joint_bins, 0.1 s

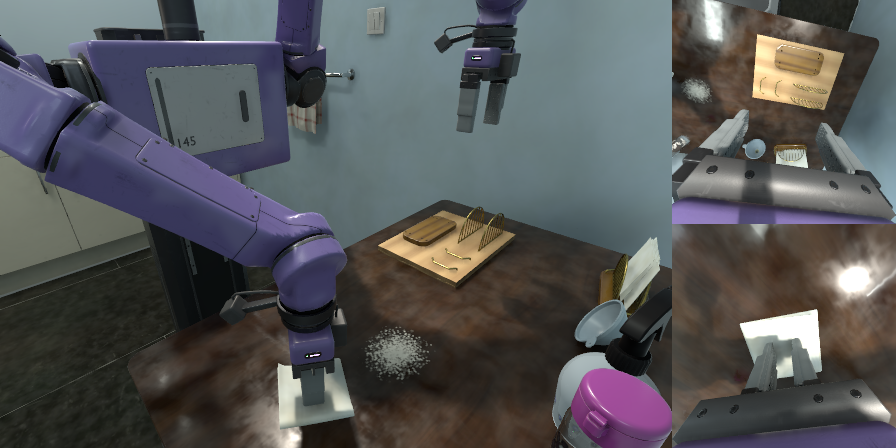R joints 106 18 46 92 -55 -61 21, 499 -91 14, 0 -1 -100, -84 54 0, 24. L joints 158 -16 -32 104 48 -79 -15, 457 367 299, 0 0 -100, 0 100 0, 94. Torso joints 689. Base. Camera 757 -278 419, -66 60 -45, 68 73 -1

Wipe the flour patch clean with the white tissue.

122 118 131 111 136 121 123 66 128 128 128 128 128 128 128 255 128 128 128 128
